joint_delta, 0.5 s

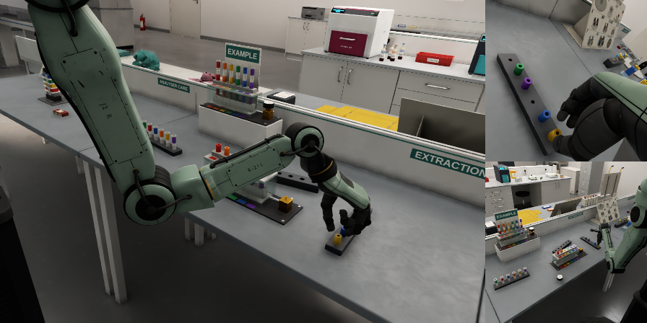R joints 25 9 104 -14 -79 22, 566 -260 71, 0 0 -100, 67 -74 0, 23, tips 19 35 149, 31 77 150, 8 77 150, -13 48 80. Torso joints 705. Base. Camera -93 -591 587, 61 65 -45, 74 -66 5

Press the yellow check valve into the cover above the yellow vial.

R499493493498515503499t500500500i500500500m500500500r500500500 B500500500
